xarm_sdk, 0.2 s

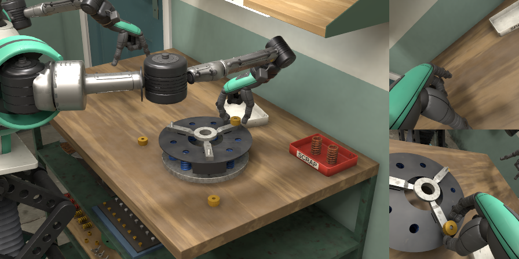R 573 -258 95, -1 -1 -100, -57 82 0, 34, tips 15 22 124, 23 71 125, 7 71 125, -10 40 66, -21 39 59. L 485 155 146, 0 -1 -100, -100 0 0, 72, tips 16 13 123, 15 -106 124, 6 -43 74, -10 -40 66, -22 -39 59. Base. Camera -248 -1308 796, 48 73 -48, 83 -55 0
right.set_servo_cartesian([573.5, -258.4, 95.5, 179.9, -0.8, -144.9])
right.set_gripper_position(301)
right.move_thumb(14.7, 21.9, 124.2)
right.move_index(23.3, 71.0, 125.1)
right.move_middle(6.5, 70.8, 125.5)
right.move_ring(-9.5, 39.9, 65.7)
right.move_little(-21.0, 39.3, 59.3)
left.set_servo_cartesian([485.2, 155.0, 146.2, -179.8, -0.3, -89.9])
left.set_gripper_position(638)
left.move_thumb(15.6, 12.6, 122.6)
left.move_index(15.3, -105.5, 123.8)
left.move_middle(6.2, -43.5, 74.2)
left.move_ring(-9.6, -40.3, 66.4)
left.move_little(-21.7, -39.4, 59.3)
base.move(0.0, 0.0, 0.0)

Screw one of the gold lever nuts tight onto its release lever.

right.set_servo_cartesian([574.2, -259.1, 95.0, 179.8, -0.9, -145.4])
right.set_gripper_position(227)
right.move_thumb(14.7, 26.9, 124.2)
right.move_index(23.3, 67.0, 125.1)
right.move_middle(6.5, 65.8, 125.5)
right.move_ring(-9.6, 39.8, 65.6)
right.move_little(-21.6, 39.4, 58.8)
left.set_servo_cartesian([485.1, 154.9, 146.3, -179.8, -0.3, -89.9])
left.set_gripper_position(639)
left.move_thumb(15.6, 12.5, 122.6)
left.move_index(15.7, -105.9, 123.5)
left.move_middle(6.2, -43.5, 74.3)
left.move_ring(-9.6, -40.6, 66.1)
left.move_little(-21.5, -39.4, 58.7)
